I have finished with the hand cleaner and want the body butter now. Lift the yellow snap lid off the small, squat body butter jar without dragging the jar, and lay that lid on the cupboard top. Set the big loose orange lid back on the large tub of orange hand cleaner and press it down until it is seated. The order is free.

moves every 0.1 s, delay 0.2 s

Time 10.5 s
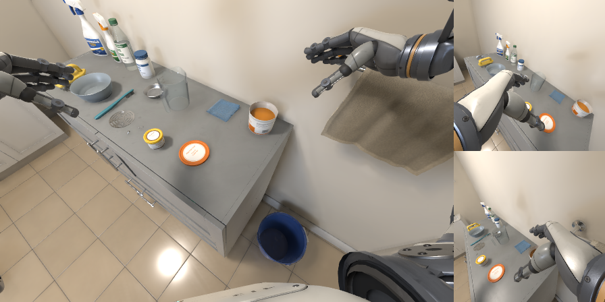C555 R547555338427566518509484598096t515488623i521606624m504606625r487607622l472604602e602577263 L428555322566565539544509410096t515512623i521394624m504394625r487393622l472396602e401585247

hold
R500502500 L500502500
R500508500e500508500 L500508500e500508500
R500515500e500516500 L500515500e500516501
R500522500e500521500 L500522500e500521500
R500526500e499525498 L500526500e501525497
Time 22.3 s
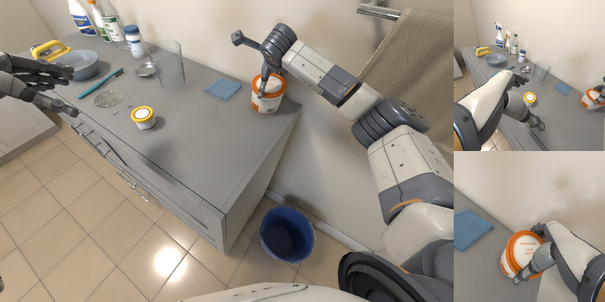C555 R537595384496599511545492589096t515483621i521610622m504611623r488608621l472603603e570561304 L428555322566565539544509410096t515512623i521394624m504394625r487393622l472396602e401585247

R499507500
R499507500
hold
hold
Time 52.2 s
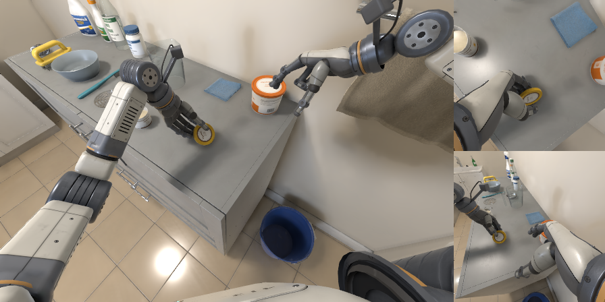C555 R537571338445582482470501595090t515494624i524599626m506599625r490540566l479539559e608547269 L484604344572567481546434440031t515476624i521430626m504431625r487432622l473431610e433584281

L499502501500500501500
L498502502500501502500
L497503504499502504500
L496505505498502505500e499489507
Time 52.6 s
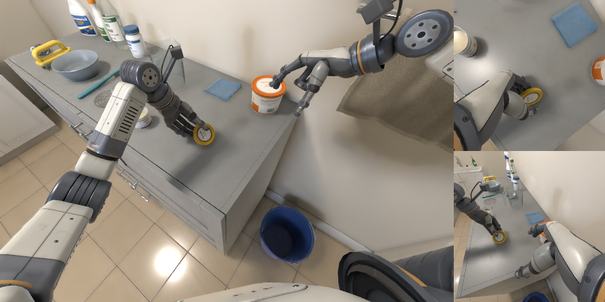C555 R537571338445582482470501595090t515494624i524599626m506599625r490540566l479539559e608547269 L483604344571568480546435440031t515476625i521430626m504431625r487430622l472428610e433583281

L497507505498503505500e498488506
L497507505498503505500e500489506
L498507505498503505500e502490506
L497506504498502505500e502491506
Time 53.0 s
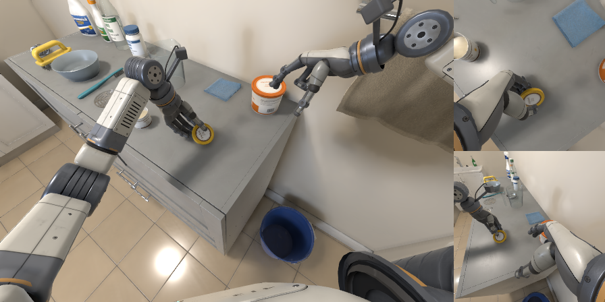C555 R537571338445582482470501595090t515494624i524599626m506599625r490540566l479539559e608547269 L481607346565572476548436440031t515476625i521430626m504431625r487430622l472428610e434579284

L497504504499502504500e501491505
L496503505499502504500e501491505
L495502505
L494501506499501501500
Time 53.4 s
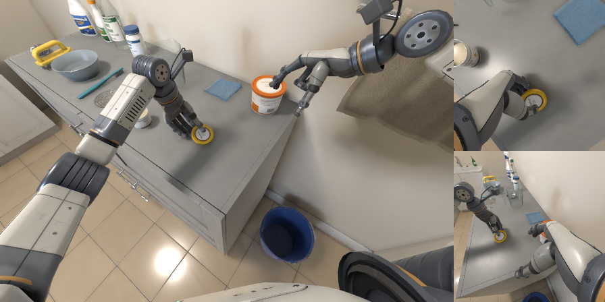C555 R537571338445582482470501595090t515494624i524599626m506599625r490540566l479539559e608547269 L480610349558576472551439440031t515476625i521430626m504431625r487430622l472428610e434574286

L493500506
L493500506
L493500506
L495500505
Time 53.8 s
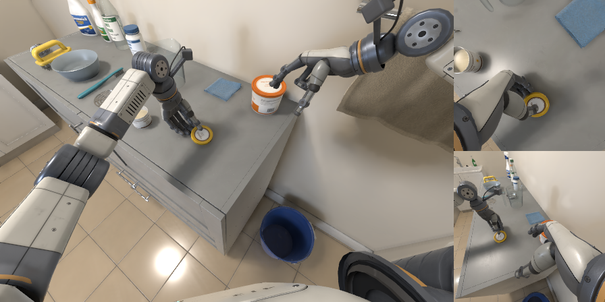C555 R537570338445582482470501596090t515494624i524599626m506599625r490540566l479539559e608547269 L477610351557576470551438440031t515476625i521430626m504431625r487430622l472428610e435572288

L497500502
hold
hold
L500500500
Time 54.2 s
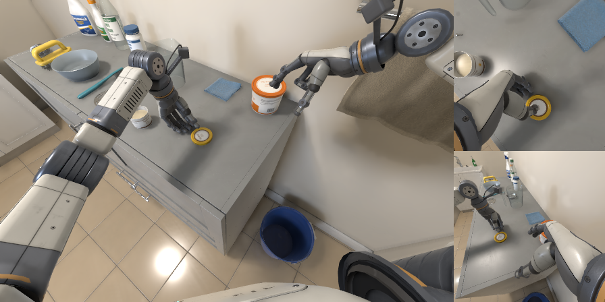C555 R537570338445582482470501595090t515494624i524599626m506599625r490540566l479539559e608547269 L475610352557576470551438440031t515476625i521430626m504431625r487430622l472428610e435571288

L500496500t500511500i500489500m500489501r500489500l500489500
L500490500t500523500i500478500m500478501r500480500l500482499
L500479500504502501500t500525500i499476500m500476501r501480501l500480497
L499466499510505503500i499484499m500483499r500483499l501488497
L495459495514508504500l501494498
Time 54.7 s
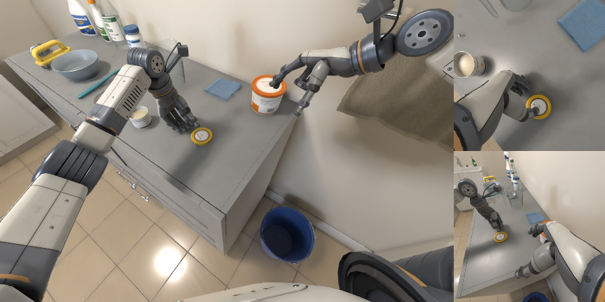C555 R537570338445582482470501595090t515494624i524599626m506599625r490540566l479539559e608547269 L475605352557577472551440438070t515496625i521410626m504411626r487412622l472410609e434570288

L490459490515509504500r500495499l500496498
L484464485515509504500
L479470482515509503500l499498499
L476474478516509504500l500500501
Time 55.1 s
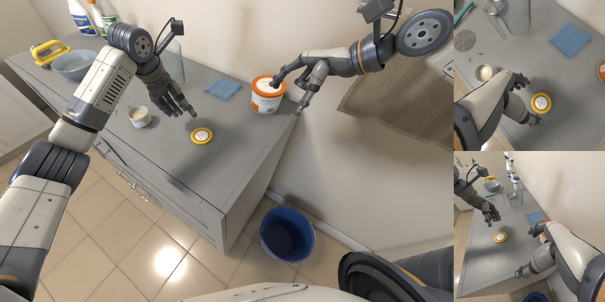C555 R537570338445582482470501595090t515494624i524599626m506599625r490540566l479539559e608547269 L470588349549586484545459421085t515503625i521403625m504403625r488402621l473404606e424568285

L473476476516509504500
L472478475515510504500l501500500
L473479476515510504500l500499499e467498467
L476482479514508504500
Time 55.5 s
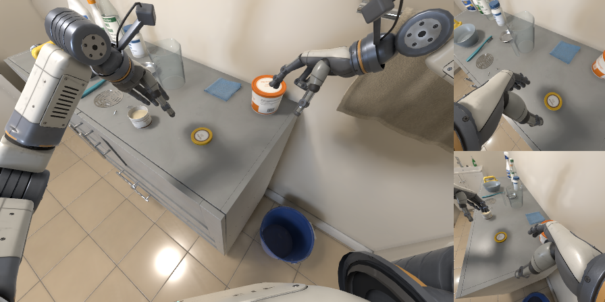C555 R537570338445582482470501595090t515494624i524599626m506599625r490540566l479539559e608547269 L460579340543590497537480409085t515503625i521403625m504403625r488402621l473404607e410570274

L480486483511507503500
L487490489507505502500
L495496495
hold
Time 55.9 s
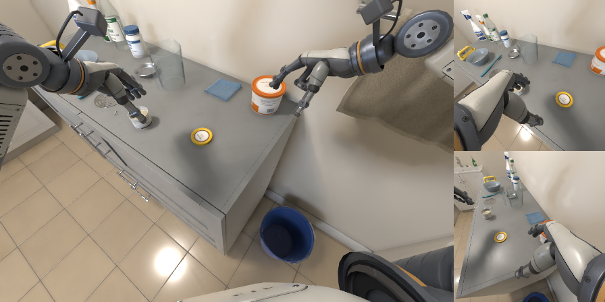C555 R537571338445582482470501595090t515494624i524599626m506599625r490540566l479539559e608547269 L449571332539592511525501403085t515503625i521403625m504403625r488402621l473406607e400569262

hold
hold
hold
hold
